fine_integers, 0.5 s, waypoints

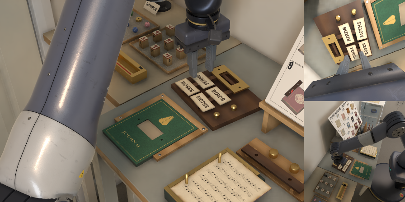R 608 182 57, 0 0 -100, -96 27 0, 33. Camera -31 -360 686, 50 56 -65, 72 -69 -4
60825,18188,5738,-18926,25034,-24,3290

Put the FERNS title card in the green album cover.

60969,18317,5332,-19045,24963,-25,3290
